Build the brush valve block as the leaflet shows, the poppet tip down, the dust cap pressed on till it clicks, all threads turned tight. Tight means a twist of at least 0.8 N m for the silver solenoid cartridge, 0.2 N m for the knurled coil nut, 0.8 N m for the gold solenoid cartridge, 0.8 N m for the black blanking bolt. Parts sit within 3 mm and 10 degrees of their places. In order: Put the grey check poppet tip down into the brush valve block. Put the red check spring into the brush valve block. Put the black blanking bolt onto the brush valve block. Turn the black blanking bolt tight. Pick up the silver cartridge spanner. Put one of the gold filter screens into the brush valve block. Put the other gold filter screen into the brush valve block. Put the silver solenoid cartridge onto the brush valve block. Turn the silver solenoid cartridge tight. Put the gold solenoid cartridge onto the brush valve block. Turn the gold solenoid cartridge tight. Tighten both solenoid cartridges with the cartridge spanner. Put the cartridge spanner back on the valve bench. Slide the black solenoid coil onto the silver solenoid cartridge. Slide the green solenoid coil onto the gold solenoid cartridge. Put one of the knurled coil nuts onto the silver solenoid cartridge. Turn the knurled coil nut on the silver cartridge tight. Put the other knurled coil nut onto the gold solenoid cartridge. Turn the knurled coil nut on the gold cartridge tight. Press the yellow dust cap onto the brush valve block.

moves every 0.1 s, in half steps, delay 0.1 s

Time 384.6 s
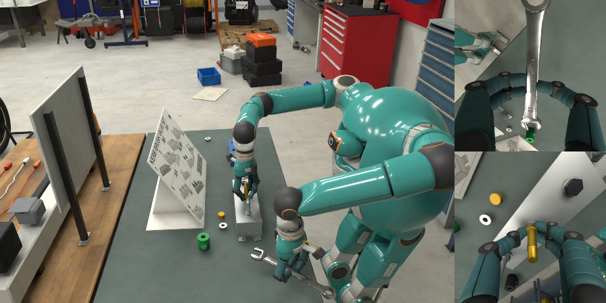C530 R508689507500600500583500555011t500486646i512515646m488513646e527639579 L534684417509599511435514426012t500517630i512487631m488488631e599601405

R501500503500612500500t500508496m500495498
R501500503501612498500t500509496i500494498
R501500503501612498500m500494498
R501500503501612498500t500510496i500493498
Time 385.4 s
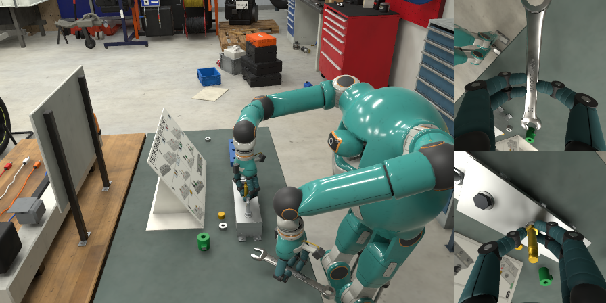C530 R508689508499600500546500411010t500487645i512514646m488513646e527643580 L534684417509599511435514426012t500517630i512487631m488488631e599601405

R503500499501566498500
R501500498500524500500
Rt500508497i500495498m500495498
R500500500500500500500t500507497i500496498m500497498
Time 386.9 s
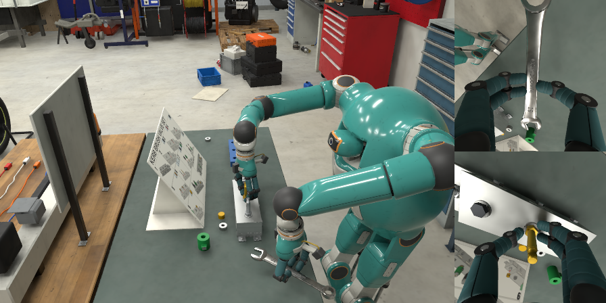C530 R508689508499600500560500420021t500481646i512519646m488518647e527642580 L534684417509599511435514426012t500517630i512487631m488488631e599601405

R499498497499382502500
R499498497499384502500i500501500
R501500498500382500500
R501500498500382500500
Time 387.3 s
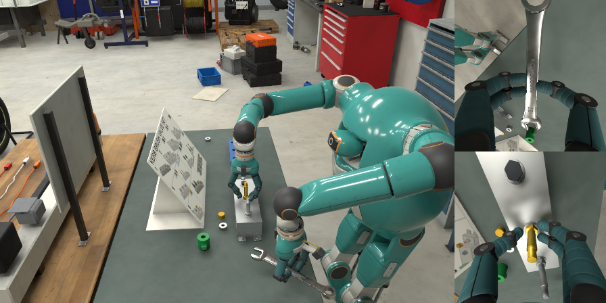C530 R508689507499600500600501506022t500480646i512519647m488519647e527639579 L534684417509599511435514426012t500517630i512487631m488488631e599601405

R501500498500382500500
R500500500499382502500
R503500499499384502500
R503498499500382500500
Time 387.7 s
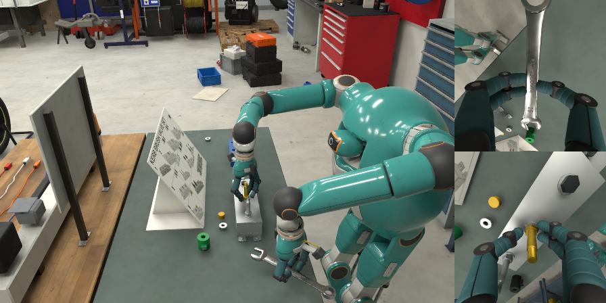C530 R508689507499600500558500581022t500480646i512519647m488519647e527637579 L534684417509599511435514426012t500517630i512487631m488488631e599601405

R503500499500382500500
R502500501500382500500
R502500501500382500500
R502500501497382501500
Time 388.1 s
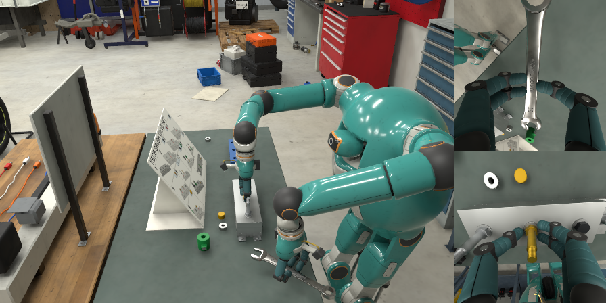C530 R509689507500600501474499597022t500480646i512519647m488519647e527636579 L534684417509599511435514426012t500517630i512487631m488488631e599601405

R502500501497382501500
R501500503500390500500
R501498503500432500500
R500498500500476500500
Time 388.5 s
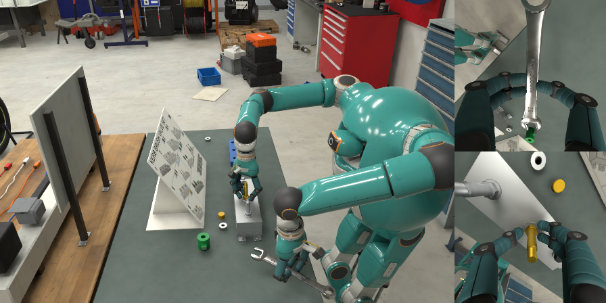C530 R509689507500600500415500553022t500480646i512519647m488519647e527635580 L534684417509599511435514426012t500517630i512487631m488488631e599601405

R500500500
hold
hold
hold
R500500500500496500500t500506500i500495500m500495500
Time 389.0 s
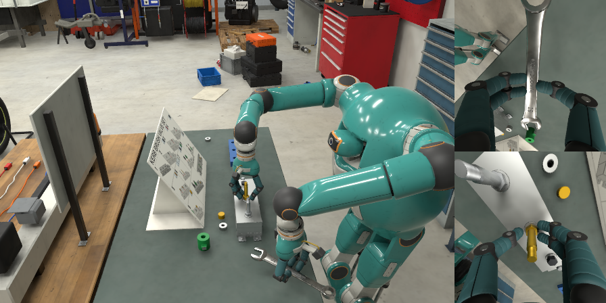C530 R509689507500600500410500543022t500480646i512519647m488519647e527635580 L534684417509599511435514426012t500517630i512487631m488488631e599601405

R500498500500494500500
R500498500500494500500t500506500i500495500m500495500
R500500500500494500500t500502499i500499500m500499500
R500500500500496500500t500505498i500497499m500497499
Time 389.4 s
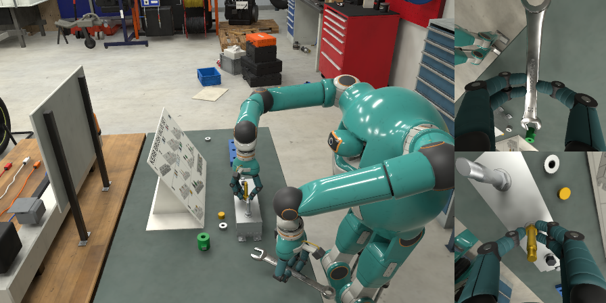C530 R509689507500600500408500540014t500485646i512516647m488515647e527635580 L534684417509599511435514426012t500517630i512487631m488488631e599601405

R500500500500502500500t500509496i500494498m500494498
R500500500500522500500t500510496i500493497m500493497
R498500499500546500500t500511496i500492497m500492497
R498498499500574500500
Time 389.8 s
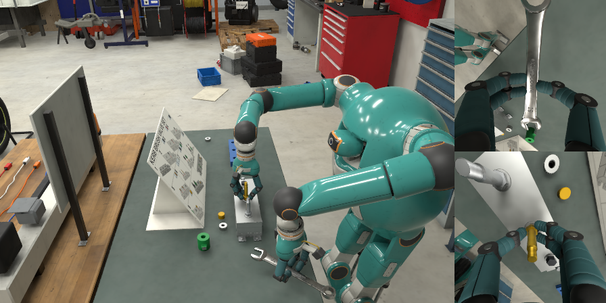C530 R509689507500600500411500545011t500486645i512514646m488514646e527635580 L534684417509599511435514426012t500517630i512487631m488488631e599601405

R498498499500596500500e501510498
R498498499500606500500
R498500499501606498500
R498500499501608498500
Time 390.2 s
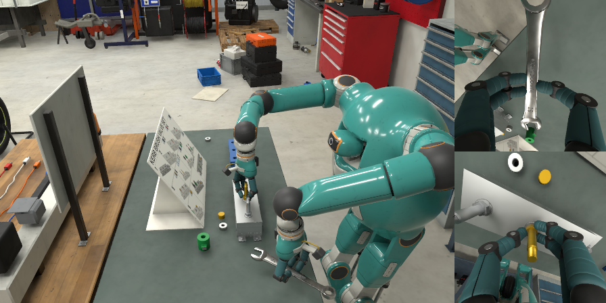C530 R509689507500600500466500594010t500486646i512514646m488513646e527637579 L534684417509599511435514426012t500517630i512487631m488488631e599601405

R497498501500608500500
R497500501500608500500t500509496i500494498m500494498
R497500501501606498500
R497498501501606498500
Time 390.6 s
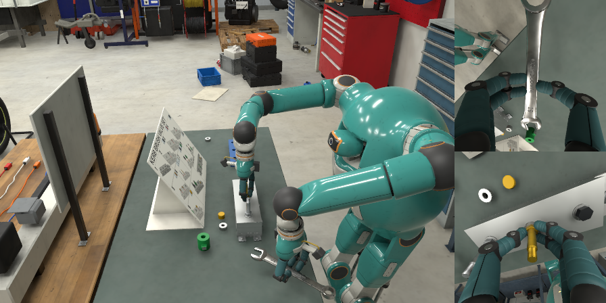C530 R508689507500600500545501590010t500487645i512514646m488513646e527637579 L534684417509599511435514426012t500517630i512487631m488488631e599601405

R499498502502608501500
R499500502502608501500t500508497m500494498
R499500502501608498500e500512500
R499498502499608497500
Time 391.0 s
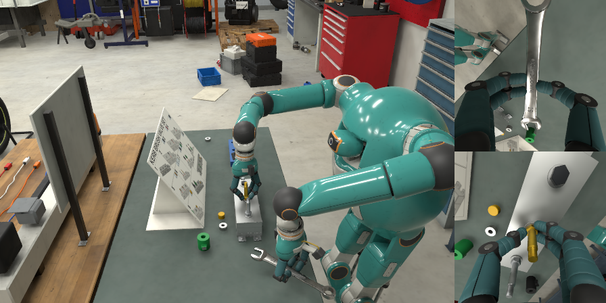C530 R508689507499600500595500530010t500487645i512514646m488514646e527639579 L534684417509599511435514426012t500517630i512487631m488488631e599601405

R501500503500606500500
R501500503500608500500
R501500503500608500500
R502498501501608498500
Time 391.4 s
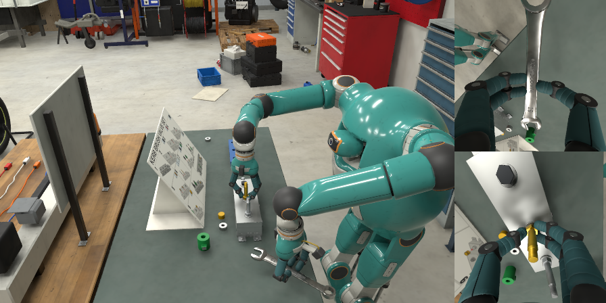C530 R508689508499600500587500451010t500487645i512514646m488514646e527640580 L534684417509599511435514426012t500517630i512487631m488488631e599601405

R502500501501608498500
R502500501500608500500e503514497
R502498501500600500500
R500500500500562500500
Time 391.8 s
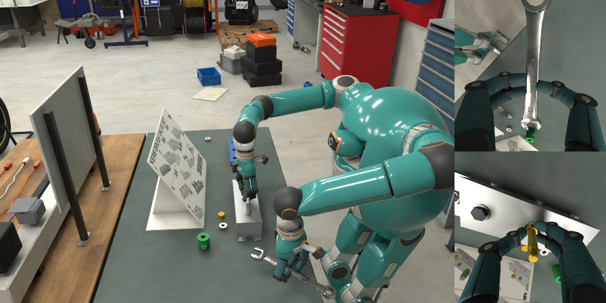C530 R508689508499600500525500403010t500487646i512514646m488513646e527643580 L534684417509599511435514426012t500517630i512487631m488488631e599601405

R501500498
hold
hold
Rt500504498i500497499m500498499
Rt500501500i500500501m500501500
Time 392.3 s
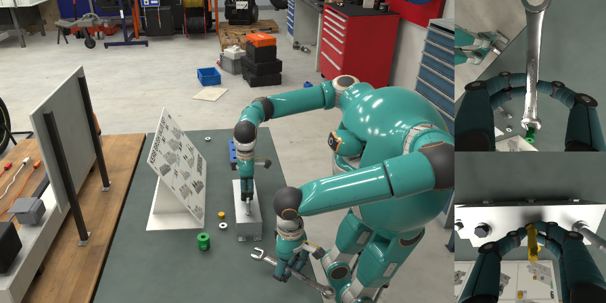C530 R509689508499600500508500400012t500486646i512514646m488514646e527643579 L534684417509599511435514426012t500517630i512487631m488488631e599601405

Rt500499500i500502500m500502500
R500500500500496500500t500498500i500503500m500503500
R500500500500478500500t500496500i500504500m500504500
R498500499500454500500i500504500m500504500
R498500499500424500500i500502500
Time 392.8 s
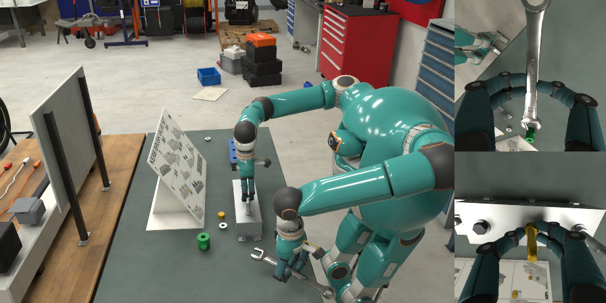C530 R509689508499600500520500402018t500482646i512517647m488517646e527643579 L534684417509599511435514426012t500517630i512487631m488488631e599601405

R498500499500402500500t500498500
R498500499500392500500
R500500500500390500500
R500498500499388502500
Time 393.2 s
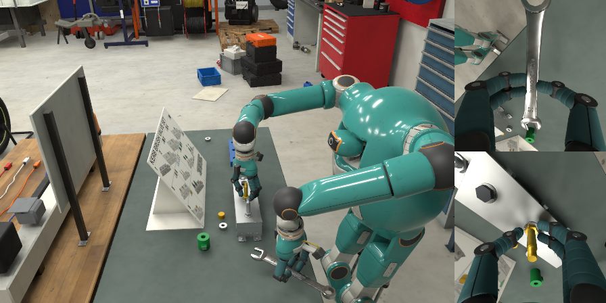C530 R508689507500600500580500440022t500480646i512519647m488519646e527641579 L534684417509599511435514426012t500517630i512487631m488488631e599601405

R498498499499386502500
R499498497500388500500
R501500498500388500500
R503502499499388502500
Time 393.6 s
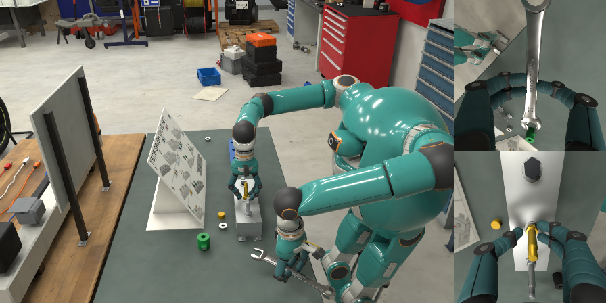C530 R508689507500600500598500520022t500480646i512519647m488519646e527639579 L534684417509599511435514426012t500517630i512487631m488488631e599601405

R501500498499390502500
R501498498500390500500
R503498499500388500500
R503500499500388500500
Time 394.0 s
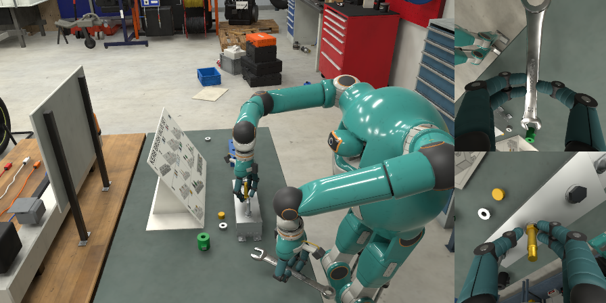C530 R508689507500600500541500591022t500480646i512519647m488519646e527637579 L534684417509599511435514426012t500517630i512487631m488488631e599601405

R502500501499388502500
R502500501497390501500
R502500501500390500500
R502500501500388500500
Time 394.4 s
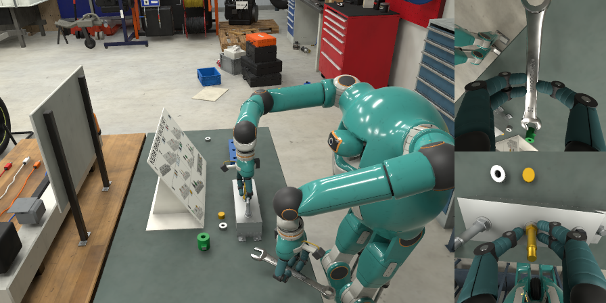C530 R509689507500600500470500595022t500480646i512519647m488519646e527636580 L534684417509599511435514426012t500517630i512487631m488488631e599601405

R502500501500388500500
R501500503499390502500
R501498503499388502500
R501498503500388500500
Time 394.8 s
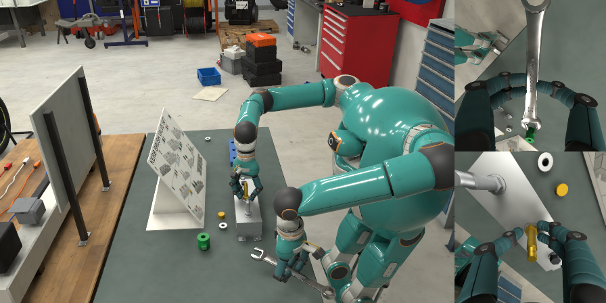C530 R509689507499600500405499531022t500480646i512519647m488519646e527635580 L534684417509599511435514426012t500517630i512487631m488488631e599601405

R501500503500388500500
R499500502500388500500
R499500502500398500500
R499500502500434500500
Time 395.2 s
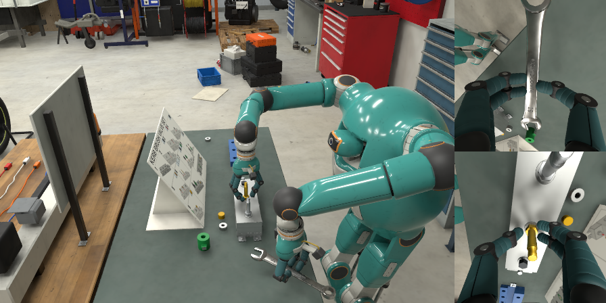C530 R509689507500600500408500460022t500480646i512519647m488519646e526634580 L534684417509599511435514426012t500517630i512487631m488488631e599601405

hold
hold
hold
R500500500500498500500t500507499i500495500m500495500
R500500500500496500500
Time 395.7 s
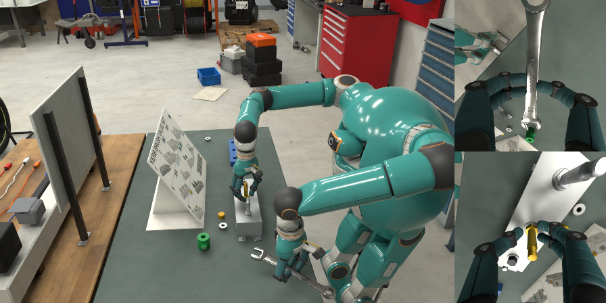C530 R509689508500600500417500443022t500480646i512519647m488519646e526634580 L534684417509599511435514426012t500517630i512487631m488488631e599601405

R500500500500496500500i500495500
R500498500500496500500t500501500i500499500m500499500
Rt500504498i500497498m500497499
R500500500500502500500t500508496i500494497m500494497
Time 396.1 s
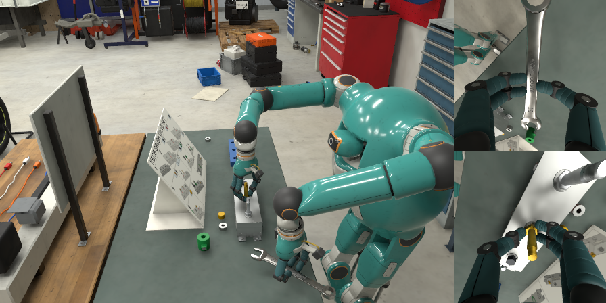C530 R509689508500600500419500441014t500485646i512516647m488515647e526634580 L534684417509599511435514426012t500517630i512487631m488488631e599601405

R500500500500522500500t500511495i500492497m500493497
R500500500500546500500t500510496
R500498500500574500500
R501498498500596500500e500508500
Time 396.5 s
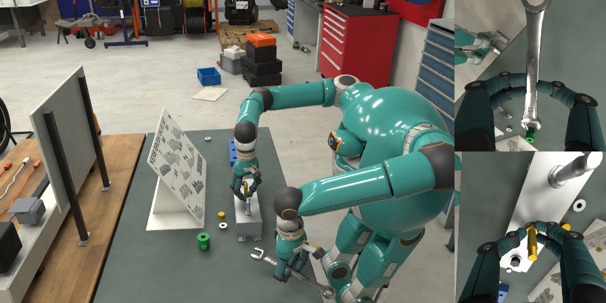C530 R509689508500600500408500462010t500487645i512514646m488514646e526634580 L534684417509599511435514426012t500517630i512487631m488488631e599601405

R499500497500606500500
R498500499500608500500
R498498499500608500500
R498500499500608500500
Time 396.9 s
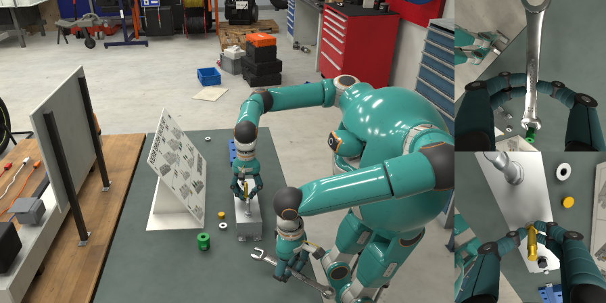C530 R509689507500600500404500529010t500486645i512514646m488513645e526635580 L534684417509599511435514426012t500517630i512487631m488488631e599601405

R498500499501608498500
R498498499501608498500
R497500501500608500500
R497500501500608500500
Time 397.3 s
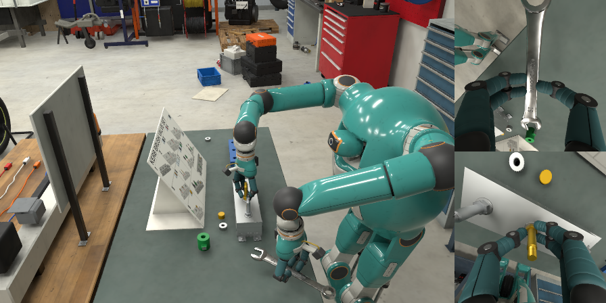C530 R509689507500600500455500589010t500486645i512514646m488513645e527636579 L534684417509599511435514426012t500517630i512487631m488488631e599601405

R497500501500608500500e501510498
R497500501501608498500
R497500501501608498500
R499500502501608498500
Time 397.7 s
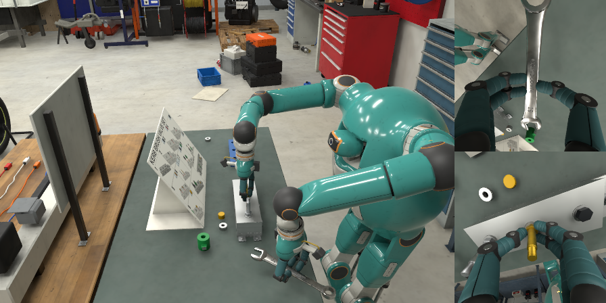C530 R508689507500600500543500590010t500486645i512514646m488513645e527637579 L534684417509599511435514426012t500517630i512487631m488488631e599601405

R499500504500608500500
R499498504500606500500
R499498502501606498500
R499500502501608498500
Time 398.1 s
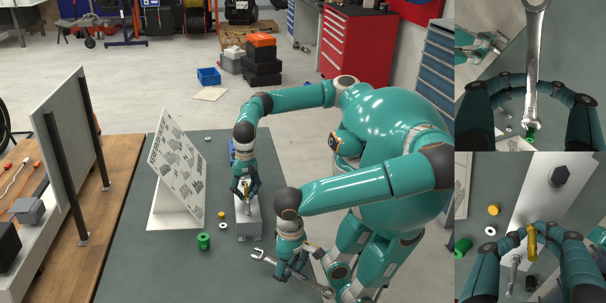C530 R508689507500600499595501531010t500487645i512514646m488514645e527638580 L534684417509599511435514426012t500517630i512487631m488488631e599601405

R501500503501608498500
R501500503500600500500e503512499
R501500503502564501500
hold
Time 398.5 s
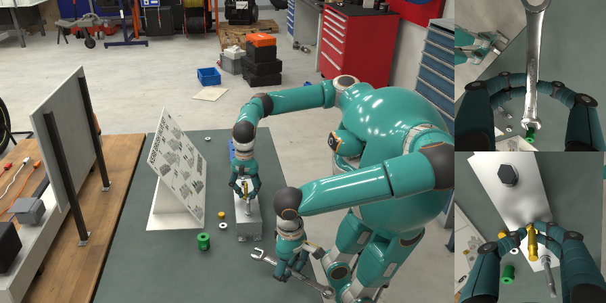C530 R508689508499600500593500464010t500487645i512514646m488514646e527640580 L534684417509599511435514426012t500517630i512487631m488488631e599601405

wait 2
Rt500507497i500495498m500496499
Rt500502499i500498499m500499499
Rt500499500i500501500m500501500
Rt500498500i500502500m500502500
Rt500497500i500503500m500503500
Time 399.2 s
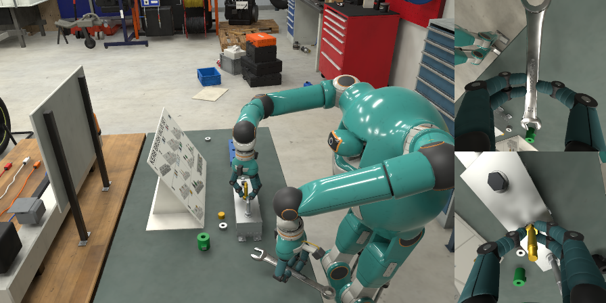C530 R508689508499600500589501455013t500485645i512515646m488515646e527640580 L534684417509599511435514426012t500517630i512487631m488488631e599601405

Ri500503500m500503500
Rt500498500
Ri500501500m500502500
Rm500501500
hold
Rt500498500
Ri500501500
Rm500500501
R500494500t500495501i500505501m500505501 L501500504
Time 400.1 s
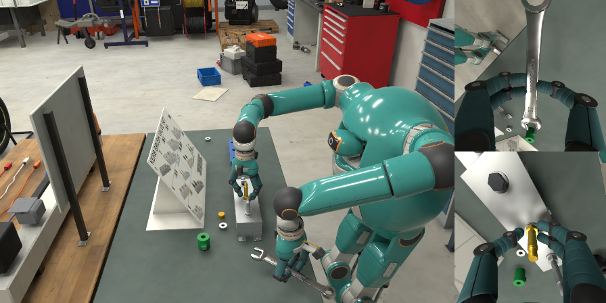C530 R508689508499600500589501455020t500481645i512518646m488518646e527640580 L534684417509599511435514426012t500517630i512487631m488488631e599601405

R500474500t500493501i500506501m500506501 L503500524500494500500
R500452500t500494500 L508502549500486500500
R500438500i500503500m500503500 L511502577500478500500
R503436505e497448503 L513504597500472500500
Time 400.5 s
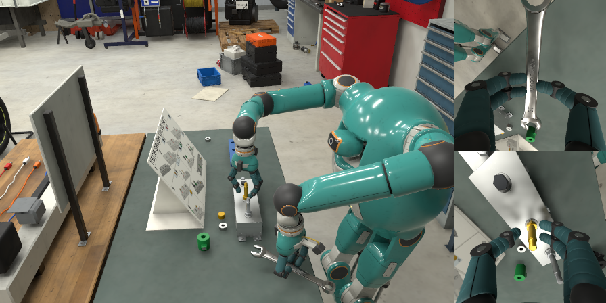C530 R508682508499600500589501455032t500474646i512524647m488524647e527635579 L535685424509599511440514421012t500517630i512487631m488488631e599600406

R509450524500498500500e495454528 L516506610500470500500e483476520
R516468549500496500500e495464555 L517508619500468500500e475472526
R518496583501494498500e499480588 L516506621500466500500e467474531
R512518607499490497500e505500611 L516504621500466500500e463474539
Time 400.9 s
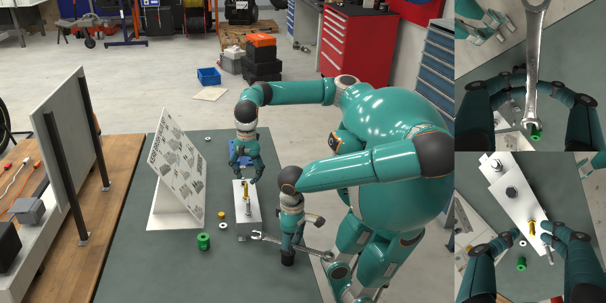C530 R510673513499600500590501456034t500474645i512525647m488525647e526628585 L538686445506599512457513411012t500517630i512487631m488488631e596596409

R495532616499488497500 L516504621502466501500e455472549
R470536614500490500500 L517506619502466501500e451474556
R448530599500490500500 L516506608502468501500e453472561
R439528579500490500500 L514506595503472499500e455478561
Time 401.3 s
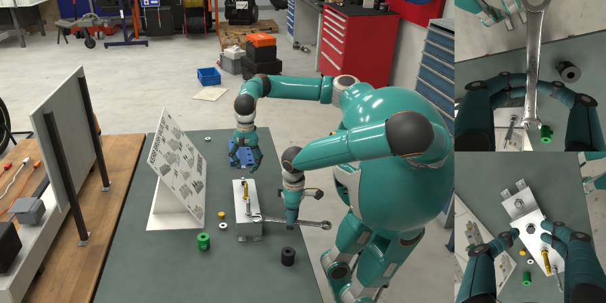C530 R508679537499600499593501463034t500474645i512525647m488525647e529629609 L542687471502599513481513403012t500517630i512487631m488488631e586589420

R444520558502494501500 L511504573501478498500e465484552
R459512537502496501500 L508502549500486500500
R477506518 L505510525
L501518509502498501500
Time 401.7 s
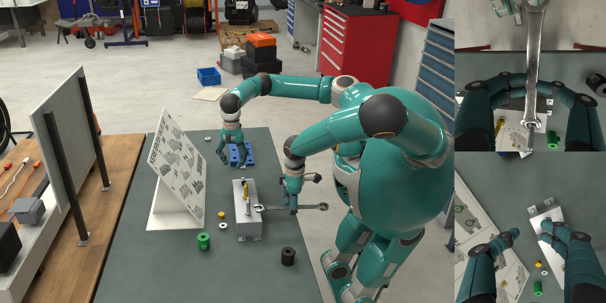C530 R496684551500600500595500468034t500474645i512525647m488525647e531631617 L544689489500599513498513401012t500517630i512487631m488488631e578585432

L500514500
hold
hold
hold
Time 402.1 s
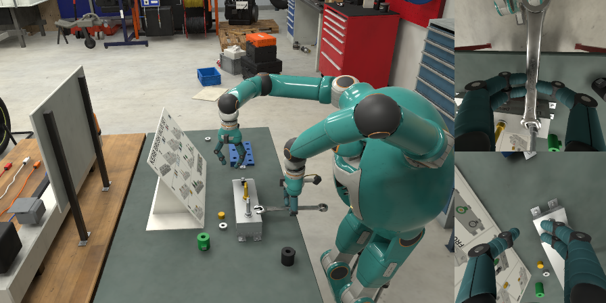C530 R496684551500600500595500468034t500474645i512525647m488525647e531631617 L544691489500599514498514401012t500517630i512487631m488488631e577586432

hold
hold
R501500498
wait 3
L494504500
